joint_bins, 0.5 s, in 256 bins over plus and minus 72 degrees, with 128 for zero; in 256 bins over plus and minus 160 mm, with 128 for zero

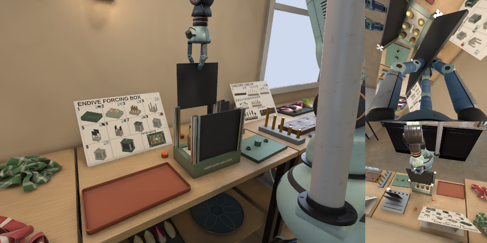R joints -15 7 87 -3 76 18, 450 108 414, 5 0 -100, 100 -6 5, 0, tips 0 -11 146, 5 3 146, -6 3 145. Torso joints 274. Base. Camera -180 585 449, 80 -50 -34, -54 -84 0

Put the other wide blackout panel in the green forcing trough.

129 132 147 128 105 129 36 128 128 128 128 128 128 128 128 128 128 128 128 128
